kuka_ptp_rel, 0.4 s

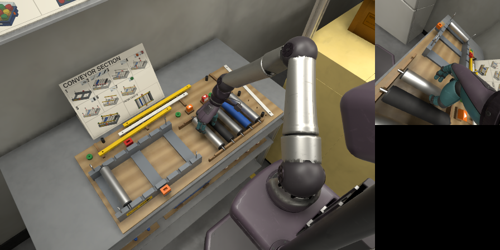R joints 42 66 31 89 1 43 -115, 499 -66 84, 0 -9 -100, -1 100 -9, 44, tips 15 17 124, 24 76 125, 7 76 125, -10 40 66, -21 39 59. Torso joints 878. Base. Camera 8 420 1130, 44 -33 -83, -61 -79 -1

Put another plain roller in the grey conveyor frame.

PTP_REL {A1 -0.35, A2 2.31, A3 -0.50, A4 -1.13, A5 -0.46, A6 -1.01, A7 -0.58}
GRIP(43.6)
